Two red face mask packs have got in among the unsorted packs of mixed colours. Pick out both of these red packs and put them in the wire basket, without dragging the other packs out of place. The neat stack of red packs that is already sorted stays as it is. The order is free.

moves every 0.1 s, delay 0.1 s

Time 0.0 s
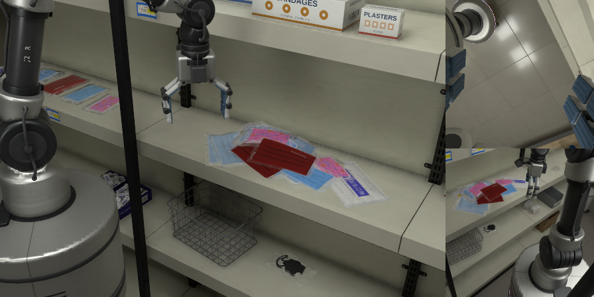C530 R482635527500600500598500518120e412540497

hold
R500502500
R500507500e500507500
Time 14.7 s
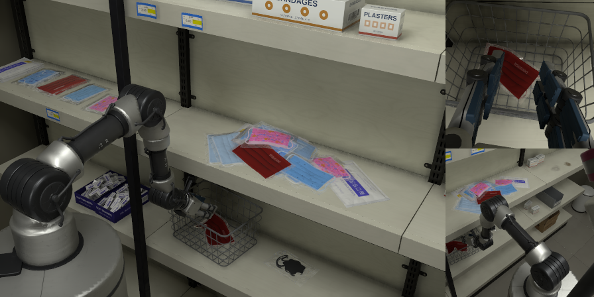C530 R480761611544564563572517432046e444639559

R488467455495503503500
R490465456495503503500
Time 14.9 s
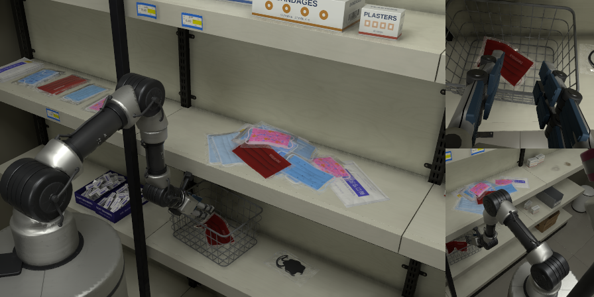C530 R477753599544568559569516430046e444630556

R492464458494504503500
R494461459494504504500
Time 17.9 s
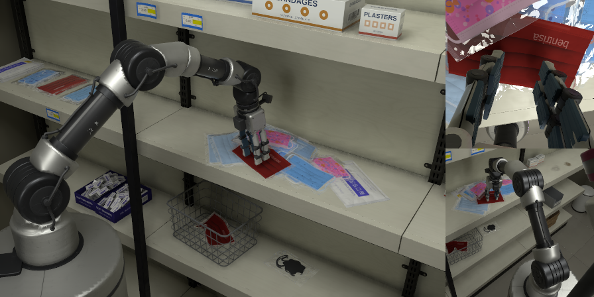C530 R521693586516598513556502417046e449604530

R500507500
R500506500
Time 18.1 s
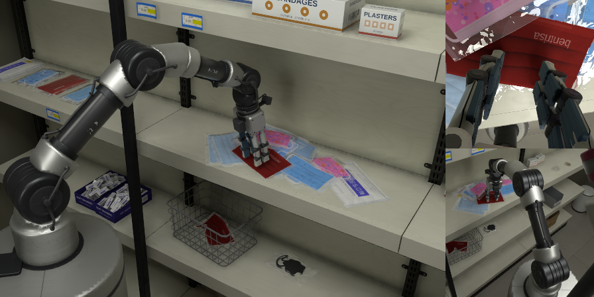C530 R521695586516598513556502417046e449604531

R500506501
R501506501
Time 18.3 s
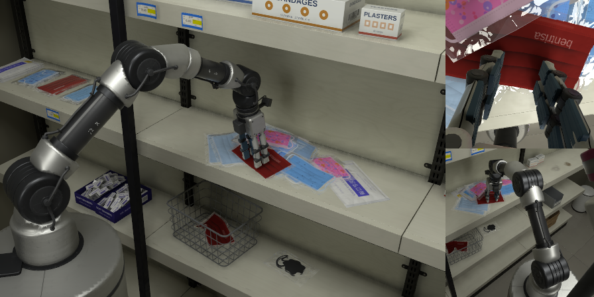C530 R521697586516598513556502417046e449605531

R501505501
R501505501
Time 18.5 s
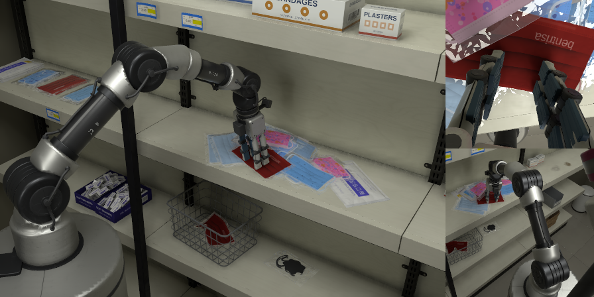C530 R521697586516598513556502417046e450605531

R501505500
R501505500
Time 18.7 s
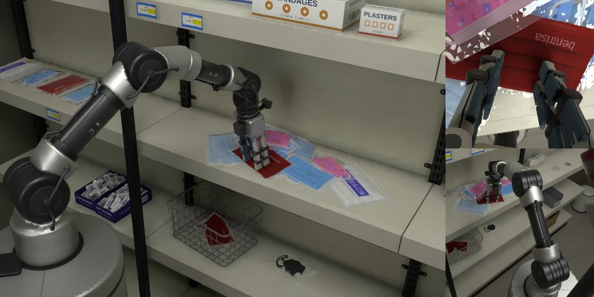C530 R521698586516598513556502417046e450606531

hold
hold
hold
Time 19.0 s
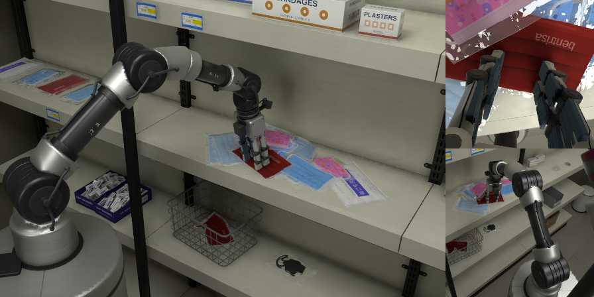C530 R522698586516598513556502417046e450606531

hold
R499506503500500500490
R498506505500500500490
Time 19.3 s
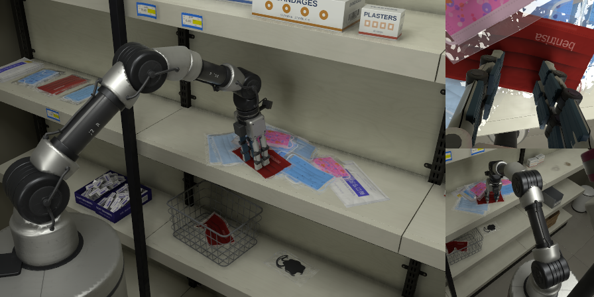C530 R521698587516598513556502417045e450606531

R497507506500500500490
R497508506500500500490
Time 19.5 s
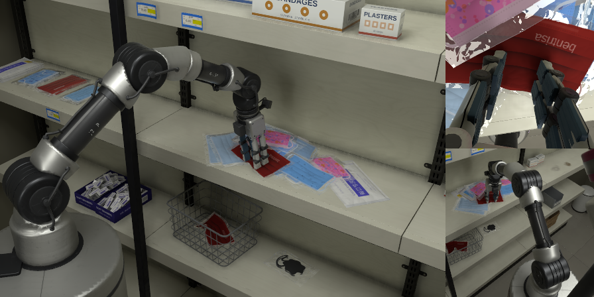C530 R521698588516598514556502417036e450606532

R497508505500500500490
R498509504499500500490
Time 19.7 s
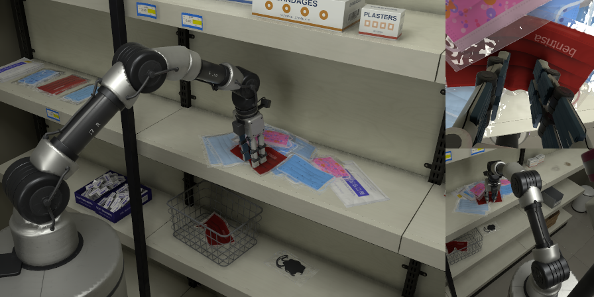C530 R520698589516598514556503417026e450606532

R498508503499500499490
R499507502499500499490
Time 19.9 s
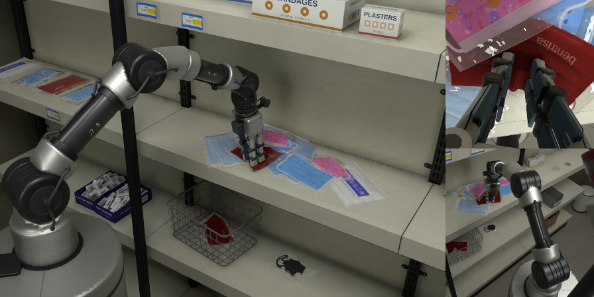C530 R520698590516598513556502417016e450607533

R499507501500500500490
R500504499500500500493
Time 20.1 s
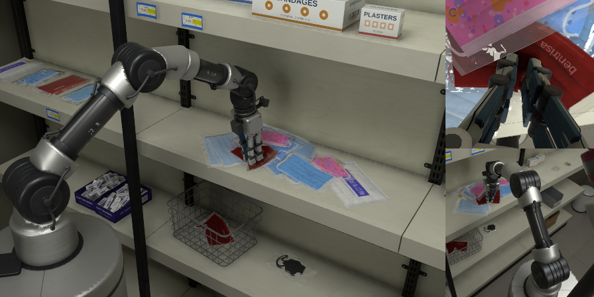C530 R520698590516598514556502417010e449606533

R501496498500500499495
R501487499500500498500
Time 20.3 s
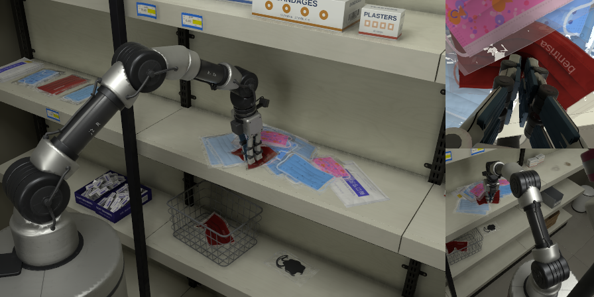C530 R520698590516598514556502417004e449606533

R500477499502500497500
R498473498504500495500
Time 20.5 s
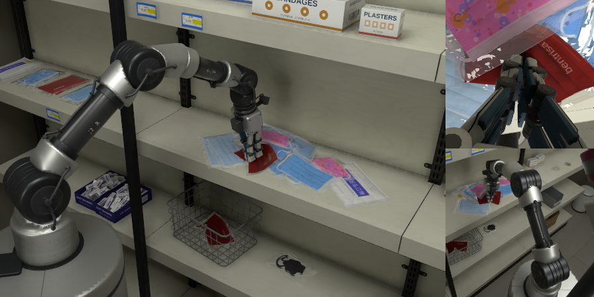C530 R520693590518597515556502417003e448603531

R494475493505500494500
R489480488504501495500
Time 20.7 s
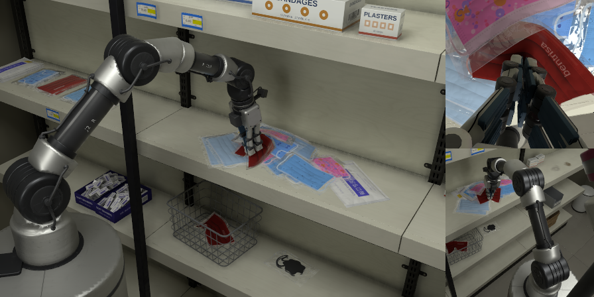C530 R519688588522596518556503417003e444598528

R485486484503501496500
R483491481
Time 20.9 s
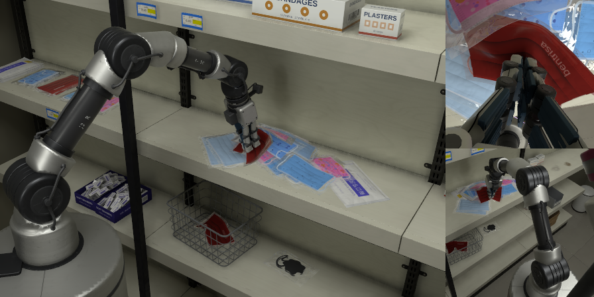C530 R516685585526594520555503417003e440593525

R481494479500501499500
R481493479500501500500
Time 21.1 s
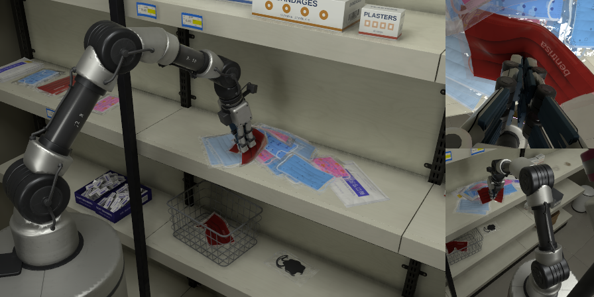C530 R511683580527594521555503416003e436589521

R481492479501501500500
R482490480501501499500
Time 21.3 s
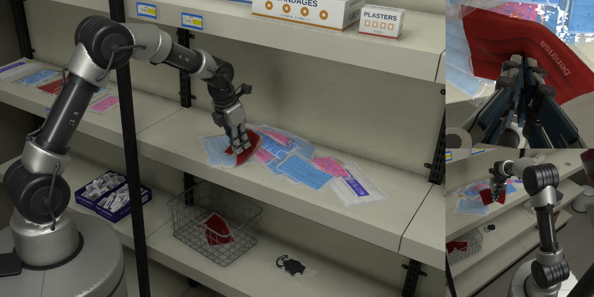C530 R508682577527594521554503416003e432585518

R484490482
R486490485500501499500
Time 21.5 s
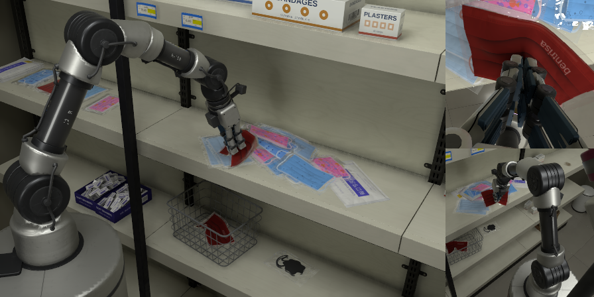C530 R504679573528593522554503416003e428582514

R492494491
R497498497
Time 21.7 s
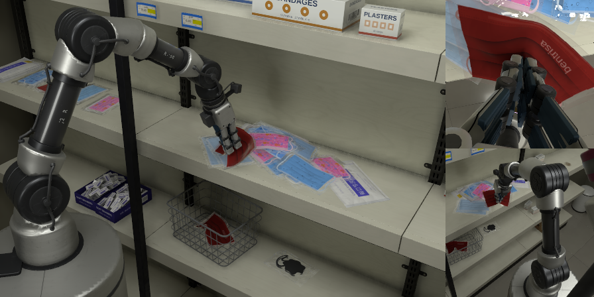C530 R502678570529593522553503416003e425581512

hold
hold
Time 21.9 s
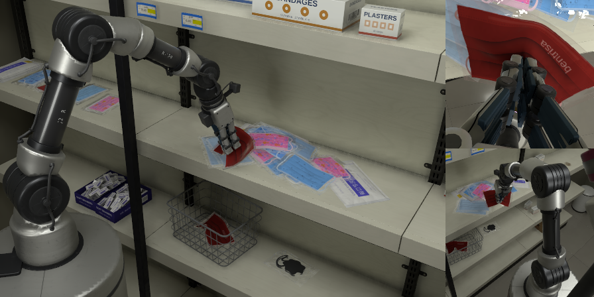C530 R502678570529593521553503415003e425581512

hold
hold
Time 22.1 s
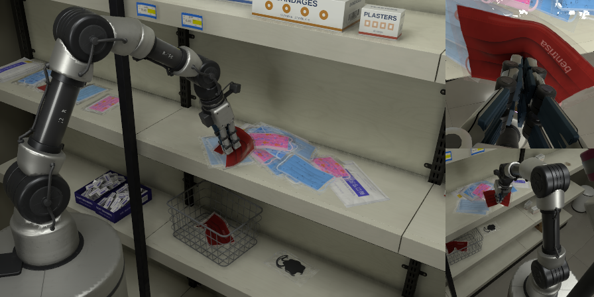C530 R502678570529593521553503416003e425581512

hold
R500500500
R497500498
R488502491
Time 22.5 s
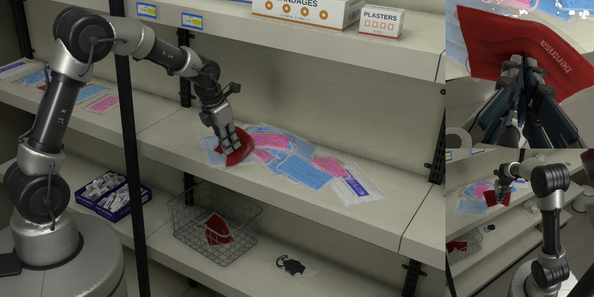C530 R502678570529593521553503416003e425581512

R477506484500501501500
R466512478500502502500
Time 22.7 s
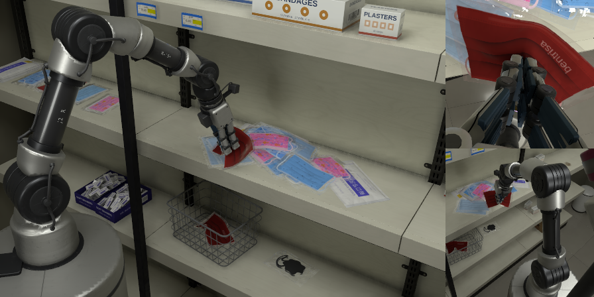C530 R499679568529593521553503415003e422579510

R461519476500502502500
R459528476500501502500
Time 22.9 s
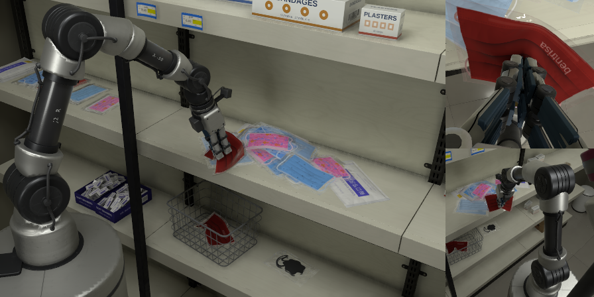C530 R492681563528594521552504415003e418577507

R461536479500501502500
R465542484
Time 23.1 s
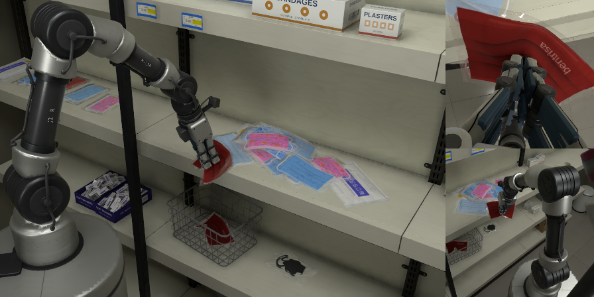C530 R483688558527594521551505414003e415576505

R470547490500500502500
R475551496500498501500
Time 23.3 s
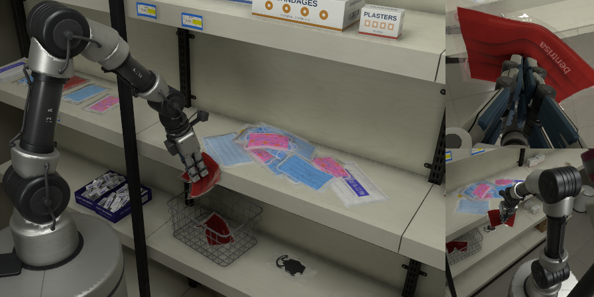C530 R475699555526594521551505414003e417577508

R479553501501498500500
R483554507502497499500
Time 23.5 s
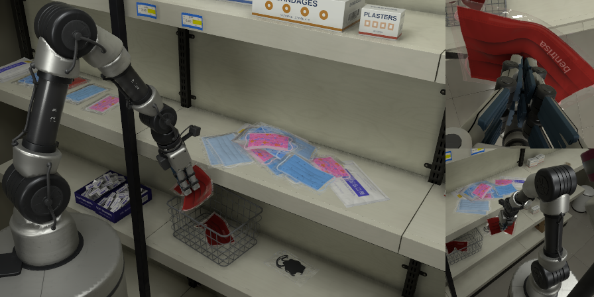C530 R471711555526594522552506415003e422580513

R487554513504497498500
R491553519505496496500
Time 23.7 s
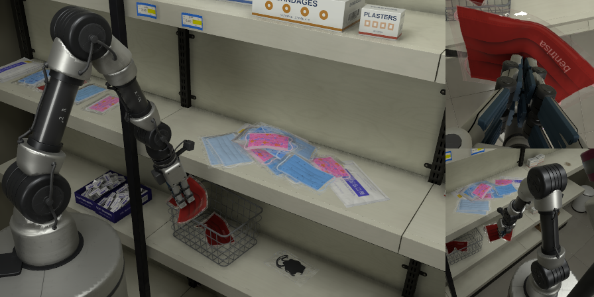C530 R468719556526593524554506416003e429585521

R495551526507495494500
R501546533509495492500
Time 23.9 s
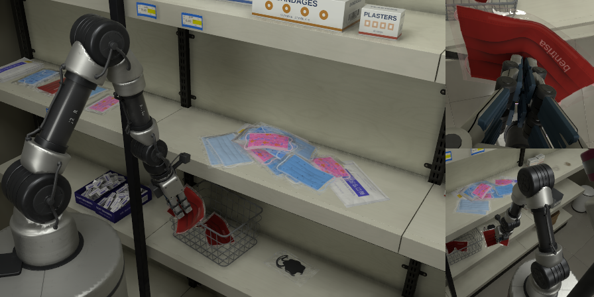C530 R467730561529592528556508418003e436594531

R506539540512495490500
R511530545514495489500
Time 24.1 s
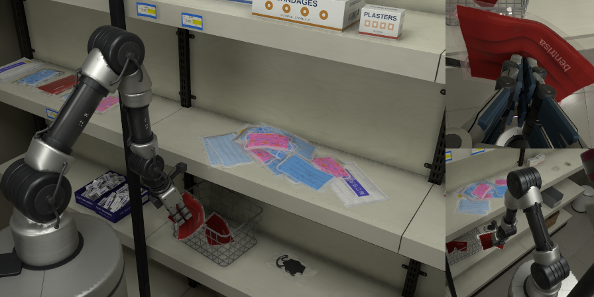C530 R467740568533587536560510420003e440604540

R515522547515496488500
R518517550515496488500
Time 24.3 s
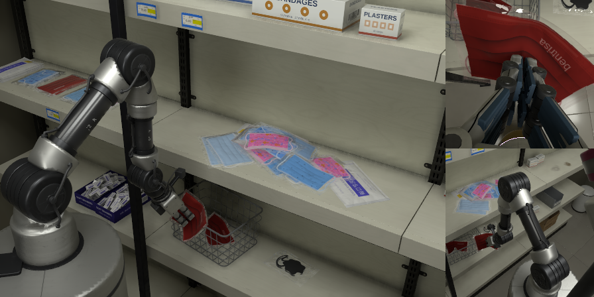C530 R469745577538581545563513424003e443614547

R520516553515496488500
R521516553514496490500
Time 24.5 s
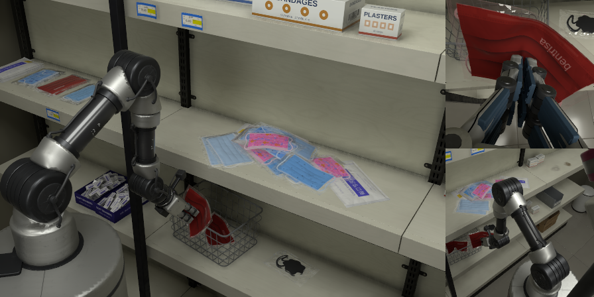C530 R473749588544572554567515427003e444623552

R520518553512497492500
R520521551509497494500
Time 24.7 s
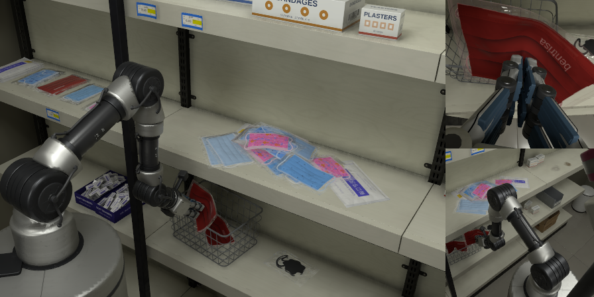C530 R477753598547563562569517430003e445632556

R519525549507497495500
R518529547
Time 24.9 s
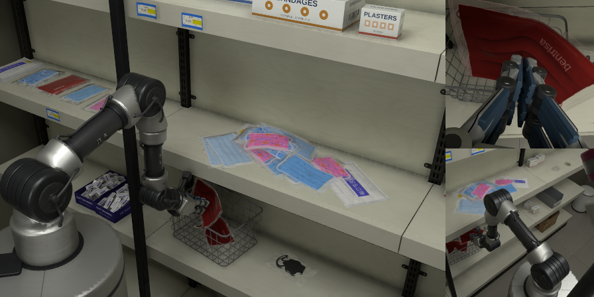C530 R481758609548558566571518432003e445641559

R517534545502498499500
R516537543500498500500
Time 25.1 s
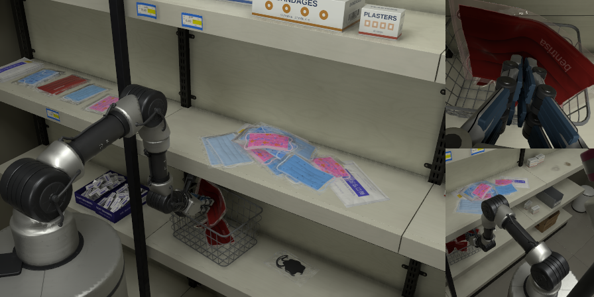C530 R484764618548556568572519434003e445650562

R515538538498498501500
R513535533498498501500
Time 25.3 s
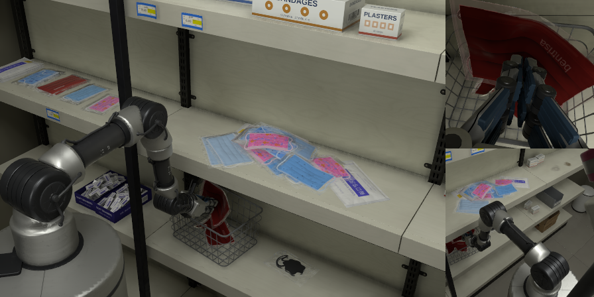C530 R488772627547556569573519435003e444660563

R511529526498499501500
R508522518498499501500
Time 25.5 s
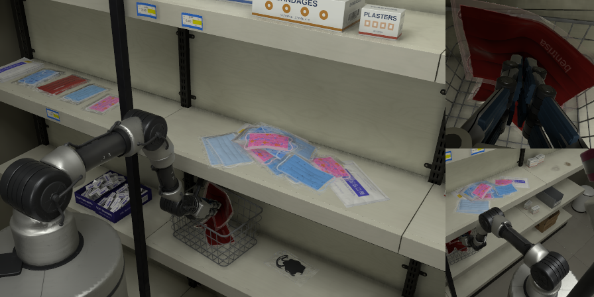C530 R490780633545557568574518435003e443669563

R506513512
R503506505
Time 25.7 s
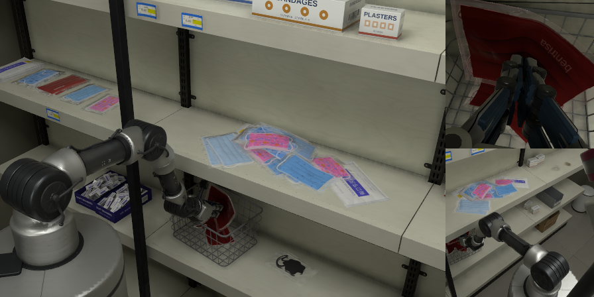C530 R491785637544559568574518436003e443673563

R502502502500500500531
hold
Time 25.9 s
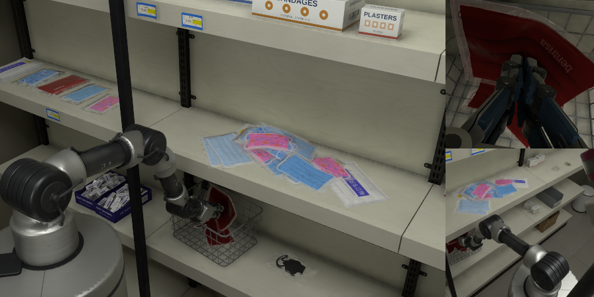C530 R492785637544559568574518436004e443674562

R501499500
hold
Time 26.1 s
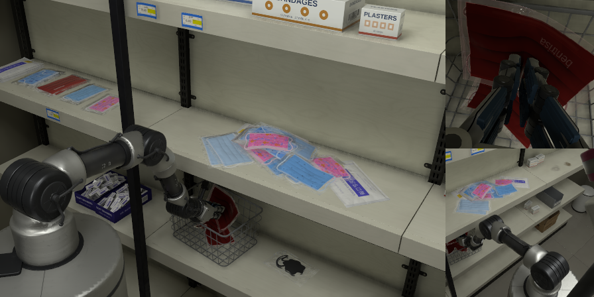C530 R492785637544559568574518436019e443674562

R500499500
hold
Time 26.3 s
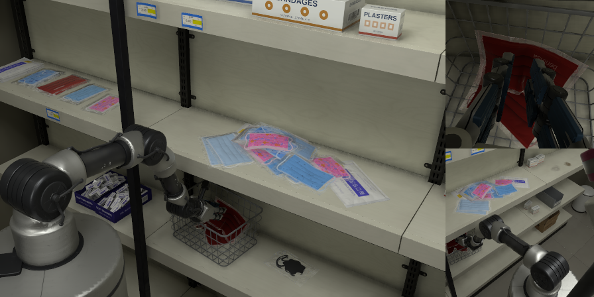C530 R492785637544559568574518436032e443674562

hold
hold
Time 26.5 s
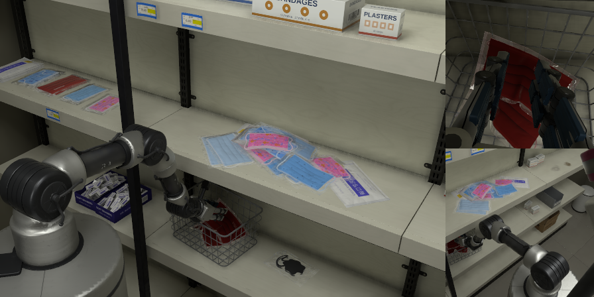C530 R492785637544559568574518436034e443674562

hold
hold
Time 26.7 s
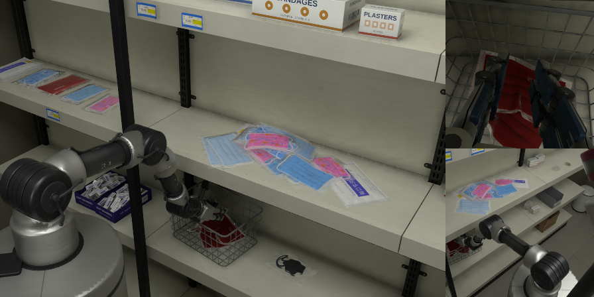C530 R492785637544559568574518436034e443674562

hold
hold
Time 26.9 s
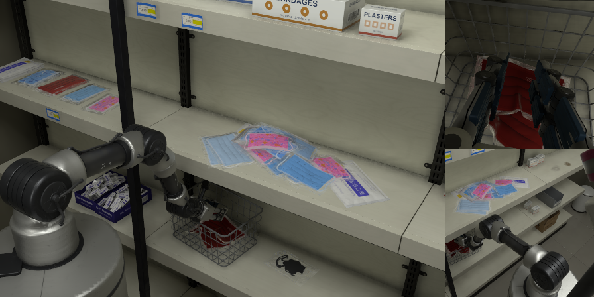C530 R492785637544559568574518436034e443674562

hold
R499489497503500498500
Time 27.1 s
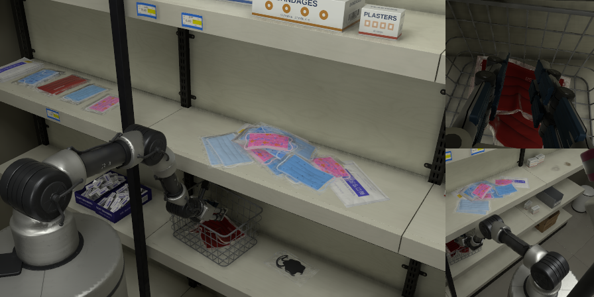C530 R492785637544559568574518436034e443674562

R496477492505500497503
R491468482505501497500
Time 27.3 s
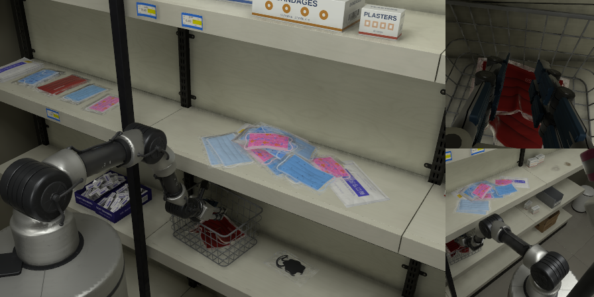C530 R491779635546554570575519436037e443670563

R485466474502501498505
R479467467499500500500
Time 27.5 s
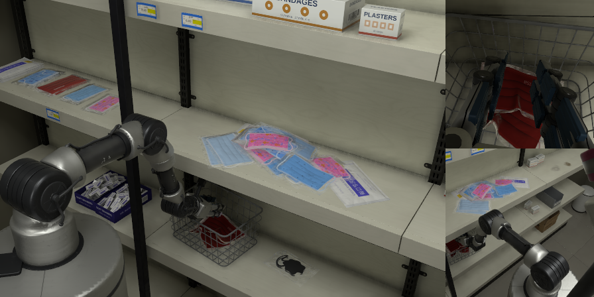C530 R488773630547553570575519436040e444661563

R476469463496499502504
R474472460494499504500
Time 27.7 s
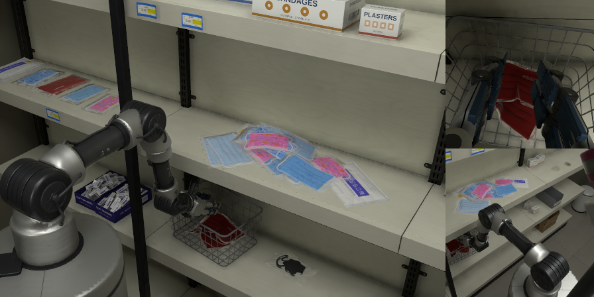C530 R483767622546555569575518436043e443651563

R473474460492500504505
R471476460491499505500
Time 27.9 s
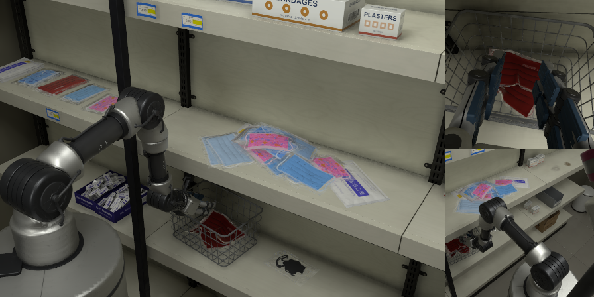C530 R477761614544560566574517435047e442641561

R471477459490499505506
R471477458490499505500
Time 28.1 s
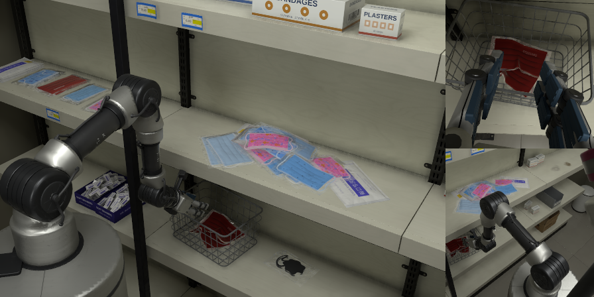C530 R470755603541568561574514435053e441632559

R472476459490498505506
R474476463491498505500
